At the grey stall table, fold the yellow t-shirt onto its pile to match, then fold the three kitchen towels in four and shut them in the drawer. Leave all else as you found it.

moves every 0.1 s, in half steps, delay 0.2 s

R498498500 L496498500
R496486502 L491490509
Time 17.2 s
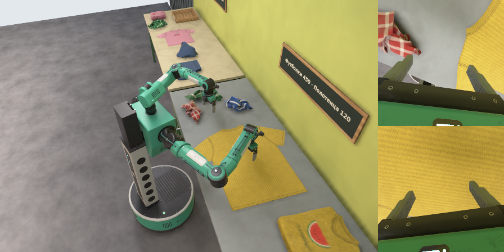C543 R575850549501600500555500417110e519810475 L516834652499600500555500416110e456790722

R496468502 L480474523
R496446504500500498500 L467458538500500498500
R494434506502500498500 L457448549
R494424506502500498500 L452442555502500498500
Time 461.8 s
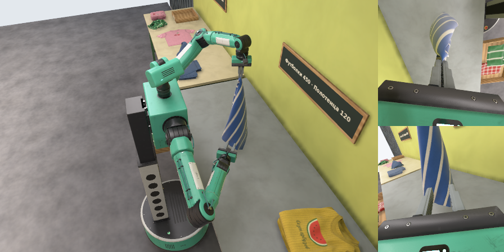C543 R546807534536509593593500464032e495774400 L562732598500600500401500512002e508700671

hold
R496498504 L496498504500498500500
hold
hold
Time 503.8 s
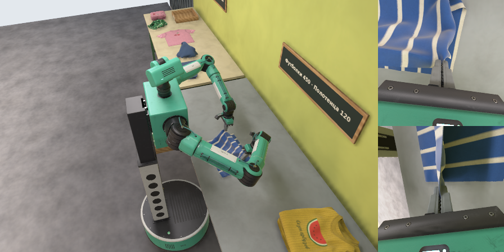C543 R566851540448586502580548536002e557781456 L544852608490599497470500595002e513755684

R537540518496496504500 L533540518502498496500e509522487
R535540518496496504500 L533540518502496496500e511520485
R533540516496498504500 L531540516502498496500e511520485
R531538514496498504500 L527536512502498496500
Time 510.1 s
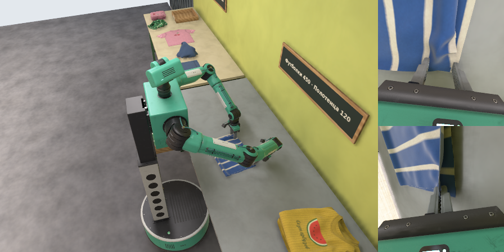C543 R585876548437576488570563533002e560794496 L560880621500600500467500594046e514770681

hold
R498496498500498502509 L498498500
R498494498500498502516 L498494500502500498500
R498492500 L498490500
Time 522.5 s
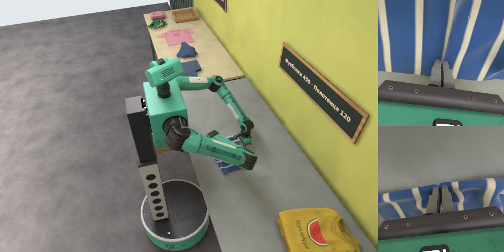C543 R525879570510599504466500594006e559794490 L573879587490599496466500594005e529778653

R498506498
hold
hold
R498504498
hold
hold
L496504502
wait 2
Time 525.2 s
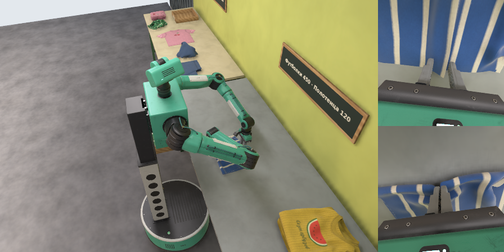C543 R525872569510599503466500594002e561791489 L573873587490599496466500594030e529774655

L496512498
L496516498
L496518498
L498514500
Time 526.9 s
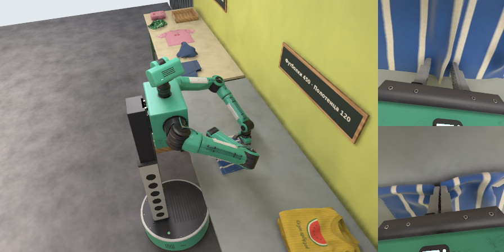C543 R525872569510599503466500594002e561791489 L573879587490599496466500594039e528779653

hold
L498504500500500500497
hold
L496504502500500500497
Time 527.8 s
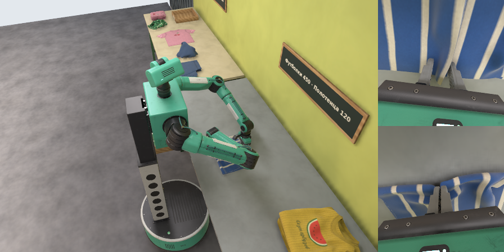C543 R525872569510599503466500594002e561791489 L573880587491600497467500594030e528779653

L496504502500500500497
hold
L496504502502500500497
hold
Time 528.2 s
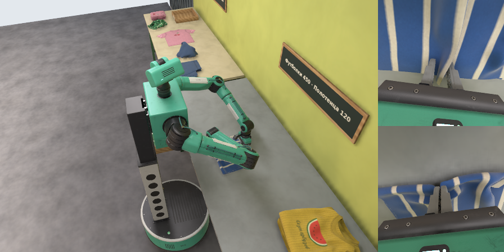C543 R525872569510599503466500594002e561791489 L573880586491599496466500594023e528779653

hold
hold
L496504502500500500495
hold
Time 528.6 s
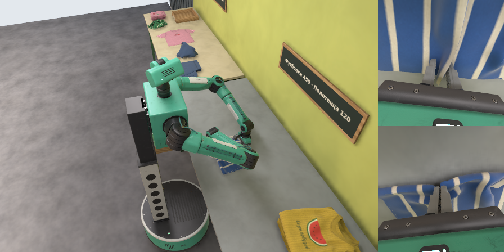C543 R525872569510599503466500594002e561791489 L573879586491600497466500594020e528779653

L496504502500500502497
hold
L496504502500500500497
hold
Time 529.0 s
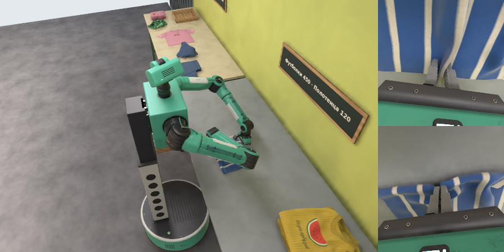C543 R525872569510599503466500594002e561791489 L573879586491600496466500594014e528779653

L496504502502500500497
hold
L496504502500500502497
hold
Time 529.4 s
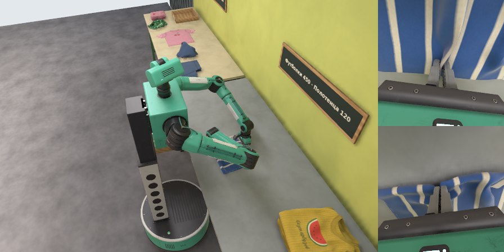C543 R525872569510599503466500594002e561791489 L573879586491600496466500594008e528779653

L498504500500500500500
hold
hold
hold
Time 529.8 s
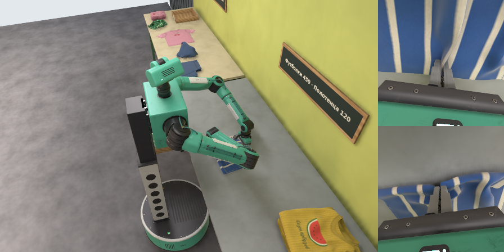C543 R525872569510599503466500594002e561791489 L573880587490599496466500594003e528779653

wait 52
R498492500 L498494500
R498484500 L498486500
R498476502 L498474500
R498472500 L496464500
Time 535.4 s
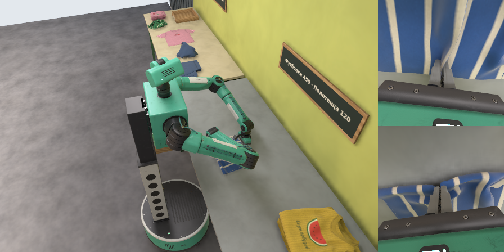C543 R525871569510599503466500594002e561791489 L573879587490599497466500594003e528779653

R496470500 L498460502
R496470500e508480503 L498460500
R498470500500502500500 L498462500
R500470500 L498464500
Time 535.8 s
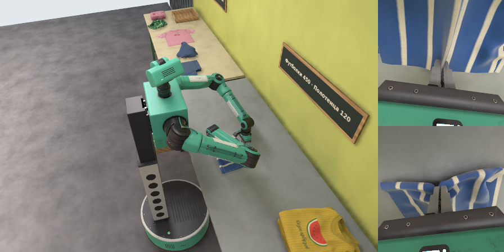C543 R525865570510599504466500594002e562788489 L573872587491600497466500594003e529776656

R498476500 L500470502
R498482502 L498478500
hold
hold
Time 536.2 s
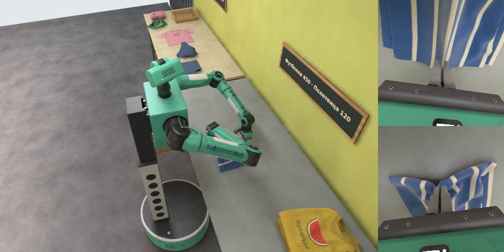C543 R525860570509599504467500594002e563785489 L573866587491600497466500594003e529772658

hold
hold
R498488500 L498486498
R498476500500502500500 L498474498500502500500e506484498
R496464502 L500464498500504500500
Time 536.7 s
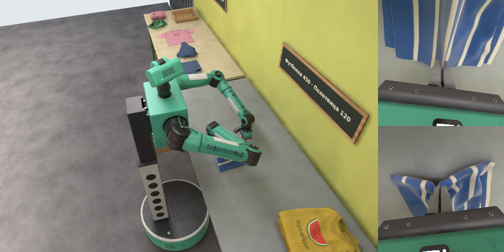C543 R525859570509599503467500594002e563785489 L573865587490599497466500594003e529771658

R496460504500504500500 L500460496500504500500
R496456504 L500454496500504500500
R496452504498504498500 L500450498500504500500
R496450504498504498500e511470509 L498448498500504502500
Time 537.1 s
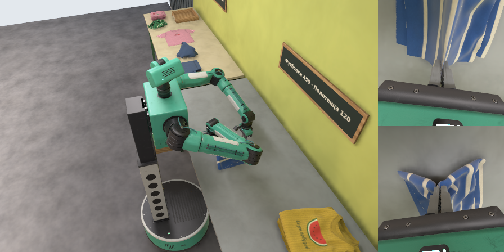C543 R525852570509599503469500595002e564782490 L573858586490599497468500595003e529767659

R496450504500504500500e509470507 L500448496500504500500
R498450504500504500500e508472503 L500448496500506500500
R496452502500504500500e506476504 L500450496
R496450504500504500500 L500448496500504500500
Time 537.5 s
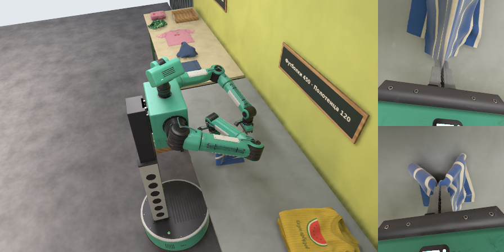C543 R524842571510599503472500596002e566777492 L574847586490599497471500596003e529762660

R496450504500504500500 L498450496500504500500
R496454504500504500500 L498454496500506500500e502474500
R496462504500504500500 L498460498e504478496
R496470502 L500468498e502482498
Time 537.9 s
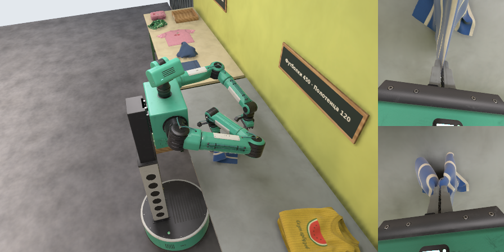C543 R524832572510599503474500597002e567772493 L574837585490599497475500597003e529756661

R498476502500502500500 L500476498500502500500
R496488500 L498488498
hold
hold
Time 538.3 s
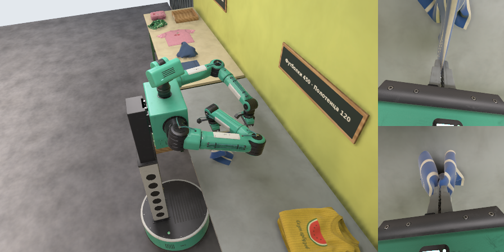C543 R524826573510599502476500597002e568768494 L574831585490599497477500597003e530752661

hold
hold
hold
hold
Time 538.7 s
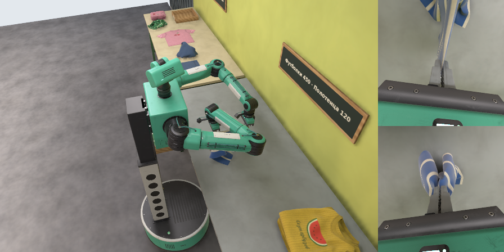C543 R524826573510599502476500597002e568768494 L574831585490599497477500597003e530751661

hold
hold
hold
hold
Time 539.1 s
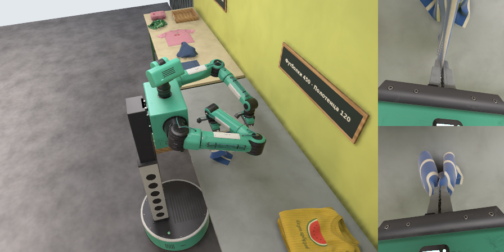C543 R524826573510599502476500597002e568768494 L574831585490599498477500597003e530752661

hold
hold
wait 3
R488508495 L486500497500500502500
R473520492 L472502496
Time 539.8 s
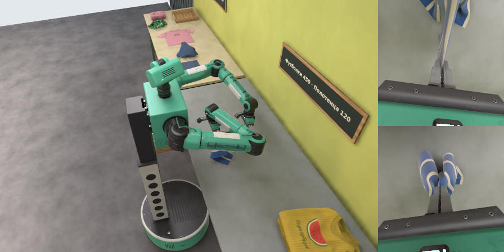C543 R524826573510599502476500597002e568768494 L574831585490599498477500597003e530752661

R459534487498500504500 L455506493500500504500
R453540483 L447506492498500504500
R451546481498502506500 L441508490498500506500
R451550483498502506500 L443510490498500506500
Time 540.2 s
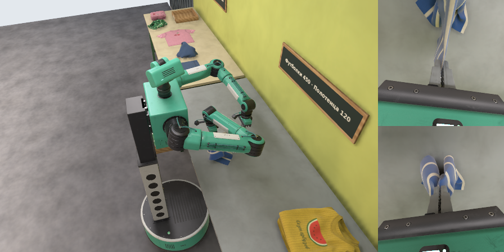C543 R518831571508600502476500597002e567772495 L568832584488599498477499597003e529752662

R453552483498500506500e488538501 L443512488498500506500e496506506
R457554485500500506500e486536501 L443512488498500506500
R459556485500500506500 L443510488498500506500
R463556484498500506500 L445512490498500506500
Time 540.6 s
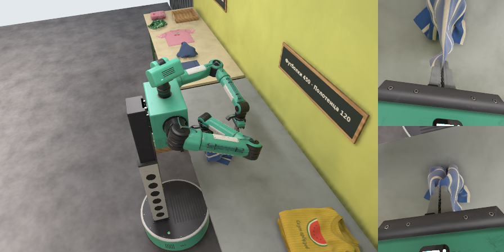C543 R509842568504600501477500597002e565781496 L556835582484599496477500597003e528754665

R471542488 L457510493498500506500
R480528493500500502514 L470508496
R490514497 L482502497
R496504498500500500529 L490500499
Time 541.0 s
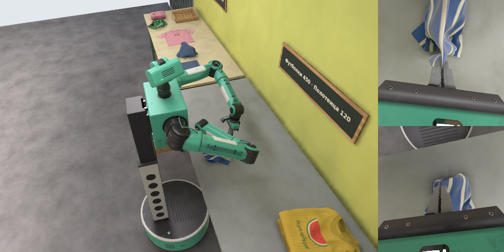C543 R502852565501600500477500597002e562789496 L547837580480598495476500597003e527756666

R498492498 L492498501
R498482496500500500508 L490498503
R501468492500498500500 L486498505
R505458486500496500503 L484498507502496500500
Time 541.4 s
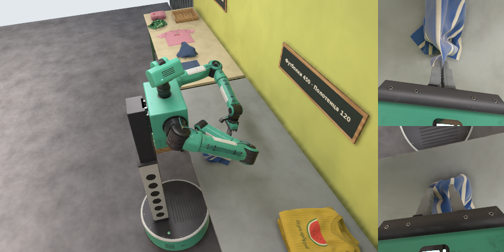C543 R501853565501600500477500597039e561790496 L545837580479598495476500597003e526756667

R512454471500490500500 L481498509
R517456455500482500500e517450453 L479498511500494500500
R526466440500476500500e515444431 L475498512500494502500e489494517
R530478436498474500500 L473498514502492502500
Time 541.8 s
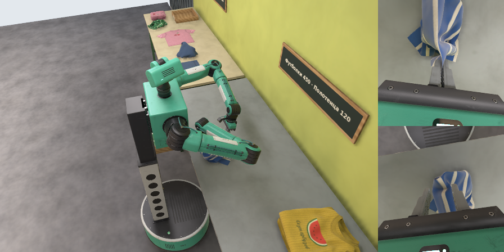C543 R503845561500600500472500596042e563785493 L541837582480598496474499597003e525756669

R527488450498480500500 L473500516504488502500
R518496469500488500500 L471504518504486502500
R517500479500490500500 L465508520504482504500
R517500479500488500500 L460508525504480504500
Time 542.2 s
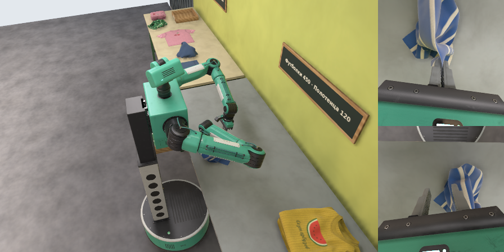C543 R509841549501600500457500590042e565776479 L536838585479598496467497594003e523755672

R520500475500486500500 L456508527504476506500
R522500470500486500500 L452510529504474506500
R522500470500486500500 L450512529506474506500
R522500472500486500500e491472460 L450512529506474506500
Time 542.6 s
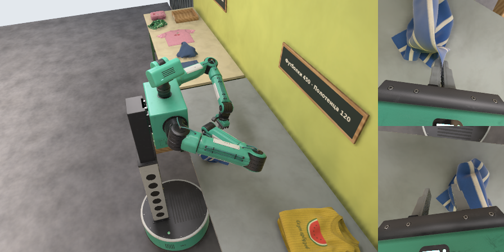C543 R513841545500600500449500586042e564772470 L528840591477597495453493588003e519756678

R522502476500486500500 L450510529504474506500
R523502480500486500500 L450510529504474506500
R521506487500484500500 L452514529506474504500e470504530
R522506493500484500500 L454518529506474504500e472502526
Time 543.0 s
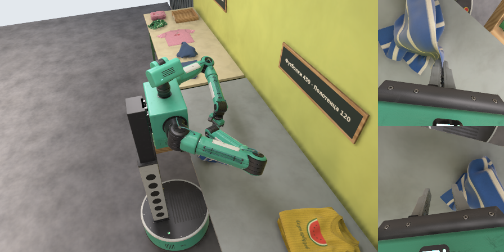C543 R518841539500600500441500580042e562767461 L518842597474596494438488578003e513758685

R520508499500486500500 L458522529506474504500e470512524
R520510503500486500500 L460524527508474503500e472514524
R518512505498484500500 L460528527508474501500
R519512507500484500500 L462528525508474501500
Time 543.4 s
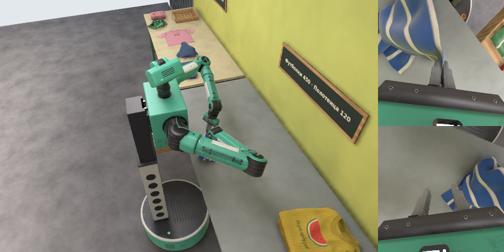C543 R523843538500600501432500573042e561765457 L510846603473596494425483564003e506759691

R519512509500486500500 L462528525508474501500
R519512507500486498500 L462528527508474501500
R519512507500486498500 L462528525506474502500
R519512509500484500500 L462530525506474502500
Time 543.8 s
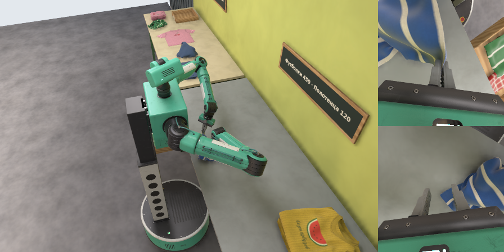C543 R527846539500600500425500566042e562764458 L502852609473596494415479547003e500763695

R521512509500484500500 L466530524508474501500
R520512507500486500500 L469534522508474501500
R520512507500486500500 L473538522508472501500
R519512507500486500500 L477542520508474499500
